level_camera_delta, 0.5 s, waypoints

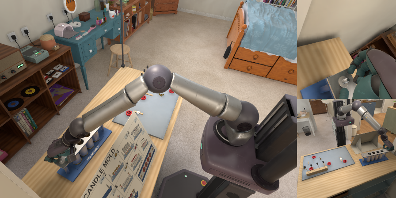R -327 768 363, 0 100 0, -98 0 -19, 17, tips 17 24 106, 17 70 108, 6 44 74, -10 40 66, -22 40 59. Base. Camera 891, 5 70 72, 100 -8 0

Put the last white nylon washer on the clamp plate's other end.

R524451531500505500501t500499500i500501500m500500500r500500499l501500501 B500500500
